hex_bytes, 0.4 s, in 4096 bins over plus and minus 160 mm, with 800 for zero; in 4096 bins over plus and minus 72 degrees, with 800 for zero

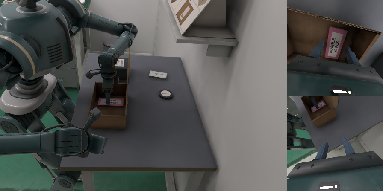R -103 614 513, 19 74 65, 96 0 -29, 46. L -107 739 890, 0 100 0, -3 0 100, 68. Base. Camera 1605, 5 63 78, 100 -8 0

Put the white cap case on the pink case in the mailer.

80080080080080080094C97290E4E1803803800614800800800
